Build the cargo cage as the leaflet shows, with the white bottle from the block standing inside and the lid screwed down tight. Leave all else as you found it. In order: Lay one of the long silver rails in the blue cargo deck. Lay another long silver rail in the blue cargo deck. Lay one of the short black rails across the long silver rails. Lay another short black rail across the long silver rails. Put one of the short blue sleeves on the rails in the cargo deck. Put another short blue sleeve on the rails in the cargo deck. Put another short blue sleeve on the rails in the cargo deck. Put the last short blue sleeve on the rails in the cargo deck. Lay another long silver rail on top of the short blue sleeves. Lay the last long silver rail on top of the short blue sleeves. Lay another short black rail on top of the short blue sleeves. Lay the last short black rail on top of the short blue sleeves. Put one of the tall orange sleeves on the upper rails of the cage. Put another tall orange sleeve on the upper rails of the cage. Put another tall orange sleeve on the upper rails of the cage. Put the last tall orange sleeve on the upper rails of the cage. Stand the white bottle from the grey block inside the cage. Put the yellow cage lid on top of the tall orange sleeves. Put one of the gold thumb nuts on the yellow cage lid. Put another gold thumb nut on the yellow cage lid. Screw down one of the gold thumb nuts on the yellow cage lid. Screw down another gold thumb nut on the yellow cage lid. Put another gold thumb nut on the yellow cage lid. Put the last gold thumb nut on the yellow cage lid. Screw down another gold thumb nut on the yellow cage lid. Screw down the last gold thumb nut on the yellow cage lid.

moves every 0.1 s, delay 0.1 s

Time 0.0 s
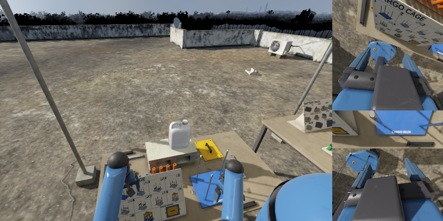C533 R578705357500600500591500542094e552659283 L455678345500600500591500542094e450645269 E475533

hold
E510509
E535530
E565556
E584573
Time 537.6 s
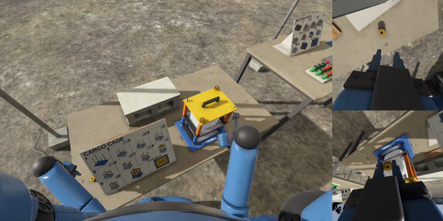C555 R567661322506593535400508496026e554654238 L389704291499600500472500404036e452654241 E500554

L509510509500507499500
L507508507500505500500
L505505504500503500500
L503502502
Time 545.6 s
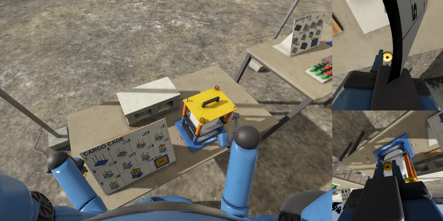C555 R567661323506593536400508496026e554654238 L392710298499600499497499400026e450654242 E500554

L484489512499482501500
L485488512499482501500
L487487512499482501500
L489487513499482501500
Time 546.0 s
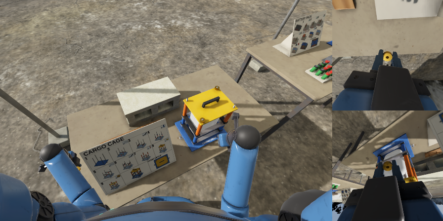C555 R567661322506593535400508496026e554654238 L385705303498600497525498403026e444654248 E500554

L490487514500481501500
L493486515500481501500
L495485516500482501500
L499486517500482500500
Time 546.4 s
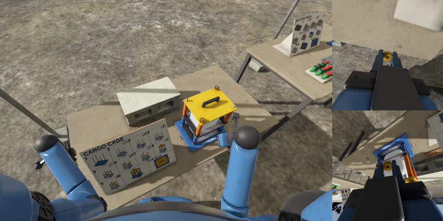C555 R567661322506593535400508496026e554654238 L381699309498600496552498414026e438653254 E500554

L502486520500482500500
L506486522500482500500
L509487522501482499500
L511488523501482499500
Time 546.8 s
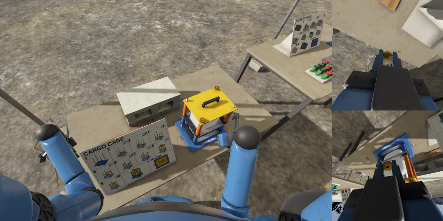C555 R567661322506593535400508496026e554654238 L383693318498600496573498432026e434652260 E500554

L514489524500482499500
L515489525500482499500
L515490525500482499500
L513490526500482499500
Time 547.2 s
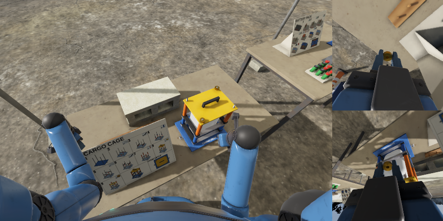C555 R567661322506593535400508496026e554654238 L389688329501600496589497455026e432650267 E500554

L511490527501481500500
L510490526501481500500
L510490526501482500500
L509490526501482500500
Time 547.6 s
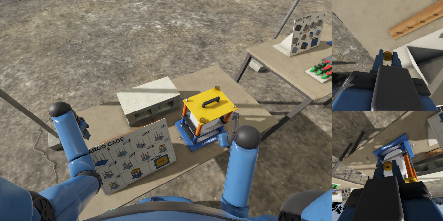C555 R567661322506593535400508496026e554654238 L394684341502600497598498482026e430648274 E500554

L509489525501482500500
L509488524501482500500
L509488524501482500500
L508487523501482500500
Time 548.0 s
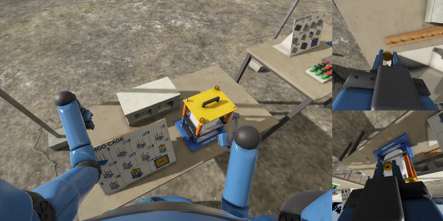C555 R567661322506593535400508496026e554654238 L398679352502600499600498509026e429644282 E500554

L508486523502481500500
L509486522502481500500
L510485522501482500500
L511485522502482500500
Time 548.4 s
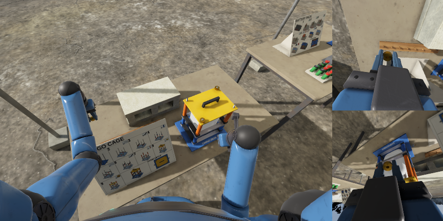C555 R567661322506593535400508496026e554654238 L402674362502600501593498537026e429640290 E500554

L512484522502482499500
L513484521502482499500
L514483520502482499500
L515483520503482498500
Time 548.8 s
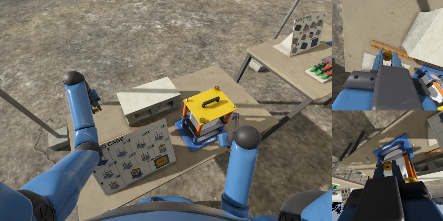C555 R567661322506593535400508496026e554654238 L407667372502600504579496561026e430636297 E500554

L517482520503482498500
L518482519502482498500
L520482518502482498500
L521482518503482498500
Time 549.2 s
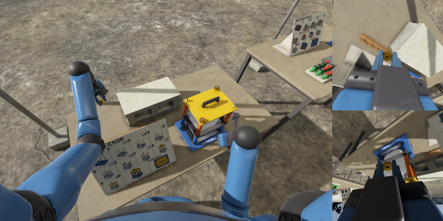C555 R567661322506593535400508496026e554654238 L415659381503600509559491580026e432631303 E500554

L522483517503482497500
L522483516502482497500
L522484515501482497500
L521484514501482497500
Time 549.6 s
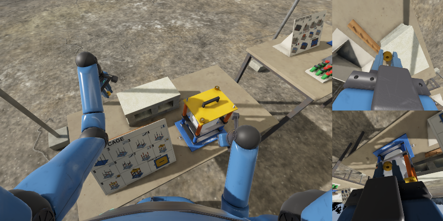C555 R567661322506593535400508496026e554654238 L424652388504599513534486593026e435627308 E500554

L520485513501482497500
L519485513500482497500
L518486513499482498500
L517486512499482498500
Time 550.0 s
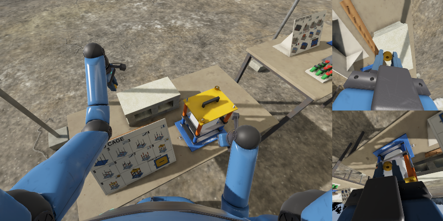C555 R567661322506593535400508496026e554654238 L433645394504599514506485599026e439623313 E500554

L515486512500482499500
L514487511499482499500
L513487511499482499500
L512487511500484499500
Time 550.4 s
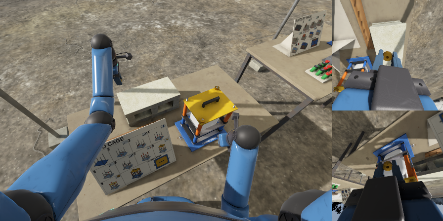C555 R567661322506593535400508496026e554654238 L440640399502599513478487597026e442617319 E500554

L511488511501486499500
L509490510501488499500
L506492508502491500500
L503496504501495500500
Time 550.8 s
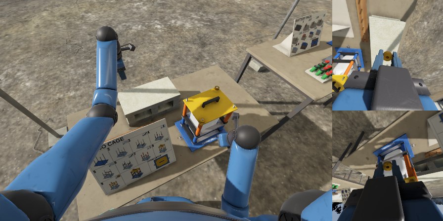C555 R567661322506593535400508496026e554654238 L444635404500599515459487590026e445611322 E500554

hold
hold
hold
B499498500
B498493500
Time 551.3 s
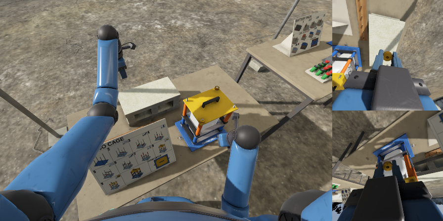C555 R567661322506593535400508496026e554654238 L445635405500599515456486589026e446610323 E500554

B496486500
B494479500
B491471500
B489465500
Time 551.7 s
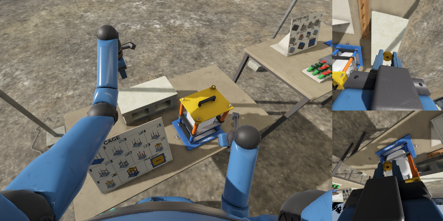C555 R567661322506593535400508496026e554654238 L445635405501599515456487589026e445610323 E500554

B488460500
B487456500
B486452501
B485450501
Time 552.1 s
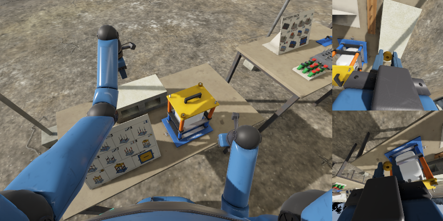C555 R567661322506593535400508496026e552654239 L445635405500599515457486589026e444610324 E500554

B485448500
B485448500
B485449500
B485451500
